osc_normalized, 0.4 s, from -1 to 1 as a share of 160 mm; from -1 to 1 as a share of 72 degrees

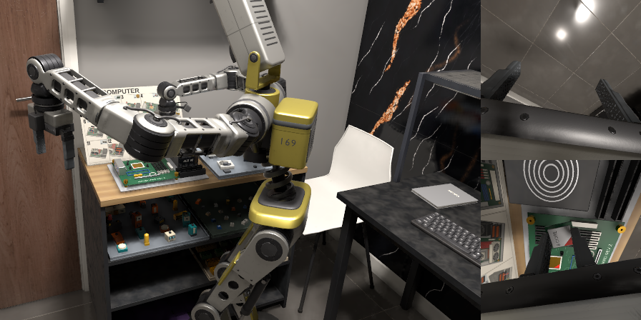R 447 -234 110, -1 0 -100, -88 47 1, 30. L 432 443 332, 0 0 -100, -92 38 0, 110. Base. Camera -227 1270 798, 22 -88 -41, -96 -27 7

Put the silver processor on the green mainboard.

[0.410, 0.334, -0.201, 0.004, 0.000, -0.196, 0.98, 0.000, 0.000, 0.000, 0.000, 0.000, 0.000, -1.00, 0.000, 0.000, 0.000]
